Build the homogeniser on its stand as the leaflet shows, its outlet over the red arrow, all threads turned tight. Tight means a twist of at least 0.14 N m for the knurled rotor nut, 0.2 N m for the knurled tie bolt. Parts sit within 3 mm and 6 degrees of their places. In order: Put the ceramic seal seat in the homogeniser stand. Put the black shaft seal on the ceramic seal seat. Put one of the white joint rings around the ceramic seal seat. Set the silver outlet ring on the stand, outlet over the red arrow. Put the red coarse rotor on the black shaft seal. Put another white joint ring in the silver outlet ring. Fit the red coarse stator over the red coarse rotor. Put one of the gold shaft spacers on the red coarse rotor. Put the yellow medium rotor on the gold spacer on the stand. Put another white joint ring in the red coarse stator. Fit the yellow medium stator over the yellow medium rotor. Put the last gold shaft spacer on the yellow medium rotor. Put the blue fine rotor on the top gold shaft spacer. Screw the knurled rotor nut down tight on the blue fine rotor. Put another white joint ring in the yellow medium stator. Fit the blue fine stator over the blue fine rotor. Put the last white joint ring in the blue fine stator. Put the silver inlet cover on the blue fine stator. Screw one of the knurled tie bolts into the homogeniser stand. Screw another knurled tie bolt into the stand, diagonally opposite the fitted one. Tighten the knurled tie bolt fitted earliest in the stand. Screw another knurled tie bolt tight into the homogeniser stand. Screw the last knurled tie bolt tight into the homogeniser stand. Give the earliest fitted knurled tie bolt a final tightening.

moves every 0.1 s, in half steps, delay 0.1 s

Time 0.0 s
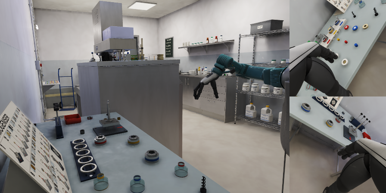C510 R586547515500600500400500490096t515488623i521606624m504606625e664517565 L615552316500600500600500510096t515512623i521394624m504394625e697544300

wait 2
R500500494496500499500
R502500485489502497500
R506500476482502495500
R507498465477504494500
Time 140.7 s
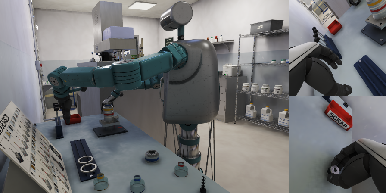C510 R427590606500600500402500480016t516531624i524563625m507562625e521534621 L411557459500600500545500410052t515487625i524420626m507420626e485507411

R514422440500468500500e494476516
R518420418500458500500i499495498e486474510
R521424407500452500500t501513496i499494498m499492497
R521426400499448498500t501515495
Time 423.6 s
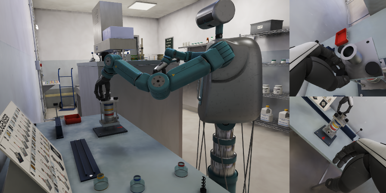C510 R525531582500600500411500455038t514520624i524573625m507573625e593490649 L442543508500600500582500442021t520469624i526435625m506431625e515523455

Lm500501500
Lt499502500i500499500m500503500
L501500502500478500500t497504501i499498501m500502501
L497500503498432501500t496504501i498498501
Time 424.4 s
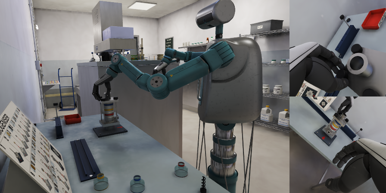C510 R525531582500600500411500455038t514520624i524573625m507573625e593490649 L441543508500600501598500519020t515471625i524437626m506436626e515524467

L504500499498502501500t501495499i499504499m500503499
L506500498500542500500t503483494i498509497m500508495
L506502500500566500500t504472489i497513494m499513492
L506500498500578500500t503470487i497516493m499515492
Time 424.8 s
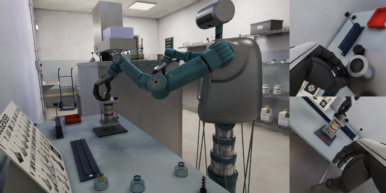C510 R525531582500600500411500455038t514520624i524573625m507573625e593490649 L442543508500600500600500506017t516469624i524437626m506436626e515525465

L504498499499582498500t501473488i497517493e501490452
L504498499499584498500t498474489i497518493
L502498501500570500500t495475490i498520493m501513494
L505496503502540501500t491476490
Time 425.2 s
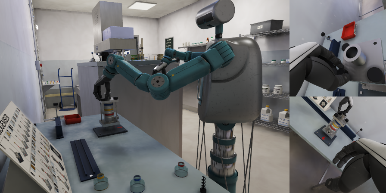C510 R525531582500600500411500455038t514520624i524573625m507573625e593490649 L442543507500600499585500448013t525465623i524436626m504439624e515523455

hold
Lt488477490i496518493
hold
Lt492481492i497514495m500510495
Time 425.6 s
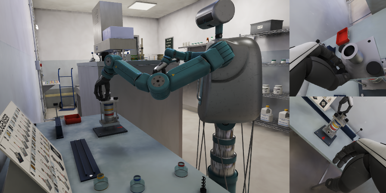C510 R525531582500600500411500455038t514520624i524573625m507573625e593490649 L442543507499600500583501444012t525465623i525437626m505438625e515523454

Lt496493498i499506499m500504499
Lt500501500i501500500m501500500
Li500499500m501499500
Lt500502500i500499500m500498500
Lt500502500i500498499m500499499
Lt500504500i500497499m500498499
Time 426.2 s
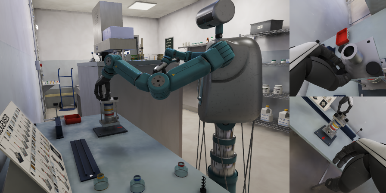C510 R525531582500600500411500455038t514520624i524573625m507573625e593490649 L442543507499600500582501443017t525467623i526434626m505435625e515523454

Lt500503500
L501500502500496500500i500498500m500498499
L497502503499458498500t495503501i499499500m501498500
L494502502499410498500t490502501i498502500m502500500
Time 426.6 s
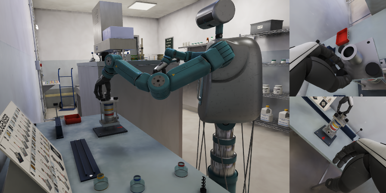C510 R525531582500600500411500455038t514520624i524573625m507573625e593490649 L442543508500600500584500446023t525470623i526432625m505432624e515523454

L497500503500382500500t491499501i498505500m502507501
L499498502499382502500t494495500i499507500m501510501
L501498502499424502500t498496500i500507500m500510500
L502498501498476501500t500501500i500502500m500499499
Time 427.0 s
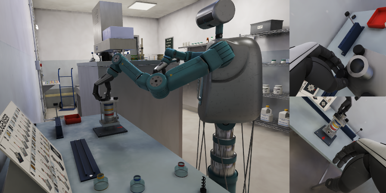C510 R525531582500600500411500455038t514520624i524573625m507573625e593490649 L442543508500600501598500519020t515471625i524437625m507436627e515524465

L506500498500524500500t502489497i499503499m499507496
L506500498500556500500t504477492i498508497m499513494
L506500498500574500500t504470487i498515494m499518492
L504500499500580500500t502472488i498516494
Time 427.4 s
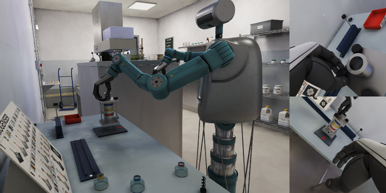C510 R525531582500600500411500455038t514520624i524573625m507573625e593490649 L442543508500600500600500492016t518467624i524436626m506436626e516525461

L502500499500584500500t499474489
L502498501500582500500
L505498503500556500500t492475490i497517494
hold
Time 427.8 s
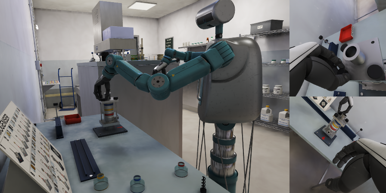C510 R525531582500600500411500455038t514520624i524573625m507573625e593490649 L442543507499600500583500445013t526465623i525437625m506438625e515523455

Lt488476490
L505498505501504498500
Lt486477490
hold
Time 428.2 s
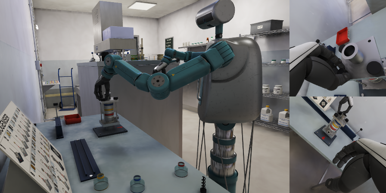C510 R525531582500600500411500455038t514520624i524573625m507573625e593490649 L442543507499600500582500443012t526465623i525437625m506438625e515523455

Lt491487495i498509497m500508497
L503498503t499499500i500501500m500501500
L501498504t500501500i500499500m500499500
L499498504t500501500i500498500m500498500
L497486503t500502500i500498500m500498500
L497460503t500502500i500497500m500498500
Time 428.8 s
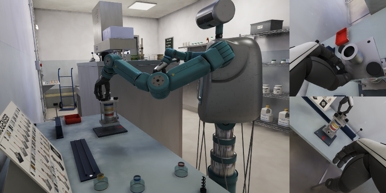C510 R525531582500600500411500455038t514520624i524573625m507573625e593490649 L442543508500600500582500443016t526467623i525435625m505436626e515523455

L498440499t499505500i500495500m500496500
L498434492t494511501i500491500m501490500
L488442474t492512501i499492500
L474460447500498500500t492509501m501493500
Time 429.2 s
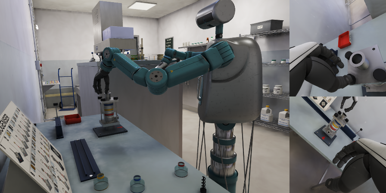C510 R525531582500600500411500455038t514520624i524573625m507573625e593490649 L441533508500600500582500442027t525472624i525430626m505431626e513517457

L462482419t495505500
L453502399500498500500t497502500
L448514390500496500500t498501500
L449522394
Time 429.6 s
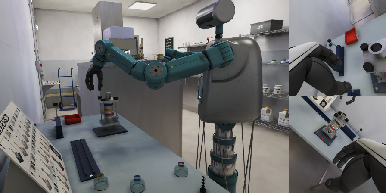C510 R525531582499600500411499455038t514520624i524573625m507573625e593490649 L432528489500600500582500443042t516481624i524424625m506424626e511510451

L457524408
L468520432
L480512458499498502500
L491506482
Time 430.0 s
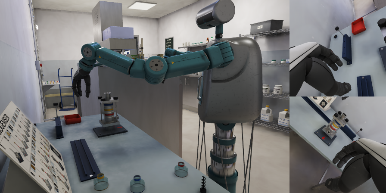C510 R525531582500600500411500455038t514520624i524573625m507573625e593490649 L424533472500600501583500444042t516482625i524424625m506424626e510504449

hold
hold
hold
B503501498
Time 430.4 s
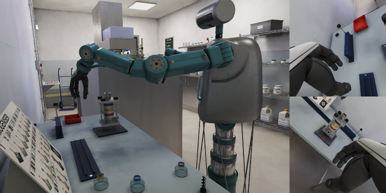C510 R525531582500600500411500455038t514520624i524573625m507573625e593490649 L424533471500600500583500445042t516482625i524424625m506424626e511504449

B511502493
B523504485
B536507477
L494504502499500498500 B547508470
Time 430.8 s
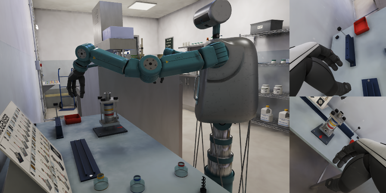C510 R519531587499600500409499459038t514520624i524573625m507573625e589490651 L413533480499600500581501441042t516482625i524424625m506424626e498505454

B555509465
B559510461
B560510460
B559510462
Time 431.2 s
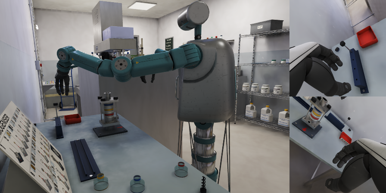C510 R502531602499600500405499470038t514520624i524573625m507573625e580490658 L384533508500600500574500432042t516482625i524424625m506424626e467504473

B555509465
B547508469
B537506475
L504496499 B526504483
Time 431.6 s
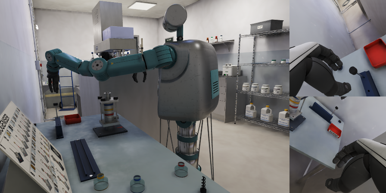C510 R489531617500600500402500479038t514520624i524573625m507573625e572490664 L363534535500600500567500426042t516482625i524424625m506424626e442504491

B513502491
hold
hold
hold
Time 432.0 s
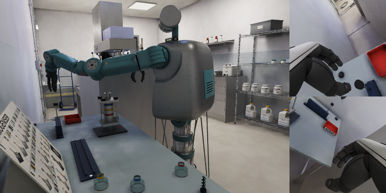C510 R488531619499600500402499481038t514520624i524573625m507573625e571490666 L360533539500600500566500425042t516482625i524424625m506424626e438504495

hold
hold
hold
hold
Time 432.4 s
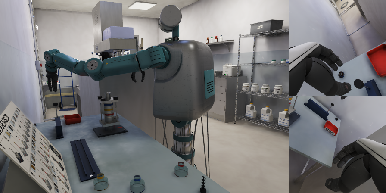C510 R487531619500600500402500481038t514520624i524573625m507573625e571490666 L360533539500600500566500425042t516482625i524424625m506424626e438504495

L503516495
L504532493
L503526495
L501508498
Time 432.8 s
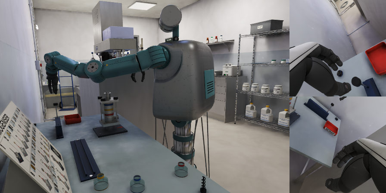C510 R487531619500600500402500481038t514520624i524573625m507573625e571490666 L361537538500600500566500425042t516482625i524424625m506424626e439507493

hold
hold
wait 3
L502502499
hold
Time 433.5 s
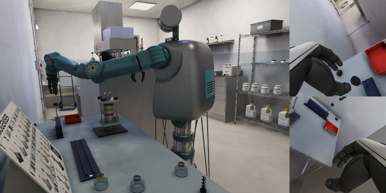C510 R487531619500600500402500481038t514520624i524573625m507573625e571490666 L361537538500600500566500425042t516482625i524424625m506424626e439508493

hold
hold
L498522501t500497500i500503500m500503500
L498544501t500495499m500503499
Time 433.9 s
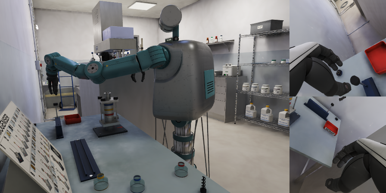C510 R487531619500600500402500481038t514520624i524573625m507573625e571489666 L361538538500600500566500425042t516482625i524424625m506424626e439508493

L499558502t500498500m500503500
L499558502t500496499i500502499m500503499
L499554502t500490499i499505499m500505499
L499546502t499497500i500505500m500504500
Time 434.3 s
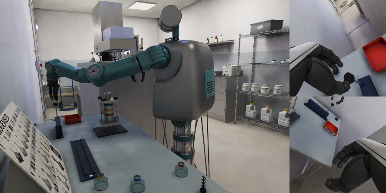C510 R487531619500600500402500481038t514520624i524573625m507573625e571490666 L361548538500600500566500425036t516478624i524428625m506428625e440512493

L498528501t499494501i500509501m500508501
Lt500492501i501510501m500510501
L500500500t500490500i500510500m500510500
Lt501496499i499502499m500501499
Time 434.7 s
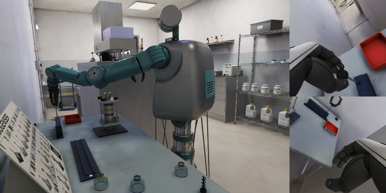C510 R487531619500600500402500481038t514520624i524573625m507573625e571490666 L360554538500600500566500425019t515471625i524437626m506437626e441514494

Lt501489496i498504497m500503497
Lt502481492i498507496m500506495
L500500500t502482493i499509496
R502500501500502500500 L500494500t502482494i499512497m500509497
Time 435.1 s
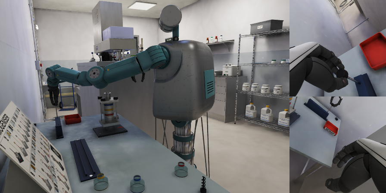C510 R487531619500600500402500481038t514520624i524573625m507573625e571490666 L361555538500600500566500425017t515469624i524436625m506437625e441514494

R507500510500510500500 L500470500
R514500521500520500500 L500440500i498511497
R524498535500532500500 L500412500
R533498545500544500500 L502398501
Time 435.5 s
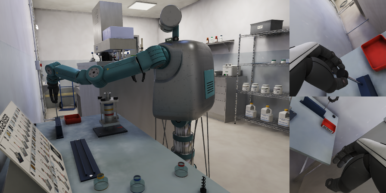C510 R489531622500600500400500491038t514520624i524573625m507573625e575489666 L360546538500600500566500425017t515469624i525438625m507438625e439510493

R539498556500554500500 L512410507
R542498561500558500500 L526430518500502500500
R539498556500552500500 L554446535500506500500
R533498545501544498500 L581454552500510500500
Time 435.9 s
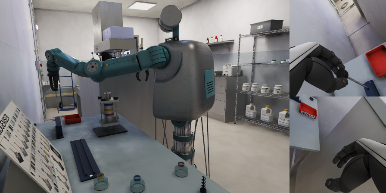C510 R498530634499600500404499529038t514520624i524573625m507573625e585489666 L364529541500600500565500424016t515470624i524438625m507438625e439507493

R524498533501534498500 L601462563499512498500
R515498525500522500500 L607466567501512498500
R508500512500512500500 L610470571501514498500
R503500503 L612474572499514498500e505516519
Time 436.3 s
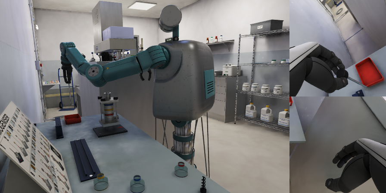C510 R502530640500600500413500549038t514520624i524573625m507573625e587489666 L385521554499600500559501419016t515470624i524438625m507438625e440514493

L612476572499514498500
L612476572499514498500
L613478574501514498500
L612478572501512498500e504496545
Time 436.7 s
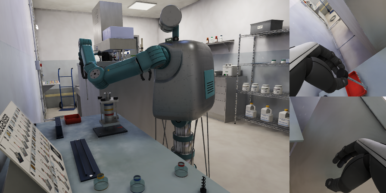C510 R502530640500600500413500549038t514520624i524573625m507573625e587489666 L408516568499600500551500414016t515470624i524438625m507438625e442516500

L612480572499512498500e500478535
L611480570500514500500e498468536
L612480572502514499500e499464542
L612482572501514498500e505468553
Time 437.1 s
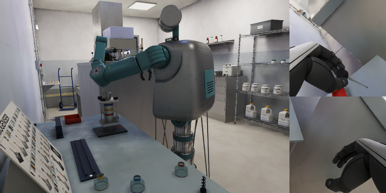C510 R502530640500600500413500549038t514520624i524573625m507573625e587489666 L432512583499600500542500409016t515470624i524438625m507438625e442510509

L612482572499514498500e512468565
L611484570499514498500e514462565
L609484569500512500500e514450556
L601486563502512499500e511434545
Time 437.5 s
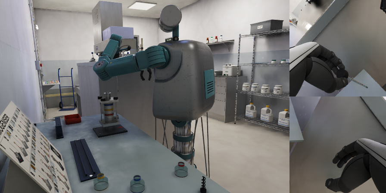C510 R502530640500600500413500549038t514520624i524573625m507573625e587489666 L452508596500600500535500406016t515470624i524438625m507438625e444505519

L579488550502510499500e509438533
L554492535501506498500e509456523
L526496518e505478511
L508498506e504494505
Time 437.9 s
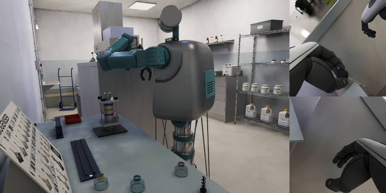C510 R502530640500600500413500549038t514520624i524573625m507573625e587489666 L470506607500600500528500404016t515470624i524438625m507438625e446492527

hold
hold
hold
Lt503481494m499508497
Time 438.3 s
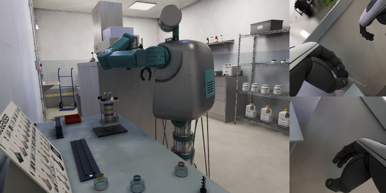C510 R502530640500600500413500549038t514520624i524573625m507573625e587489666 L471506608500600500528500404016t515470624i524438625m507438625e446492527

hold
R501500498
hold
hold
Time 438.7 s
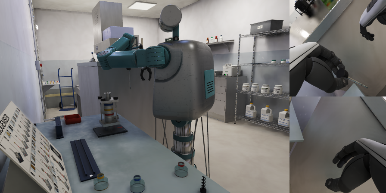C510 R503530640500600500413500549038t514520624i524573625m507573625e587489666 L471506608500600500528500404016t515469624i524437625m506438625e446492527

hold
R500496500 L500496500
R500482500e499502498 L500482500e505494505
R500464500e497498497 L502464499e512482507
R502452499e496490495 L504450499501500502500e514470506
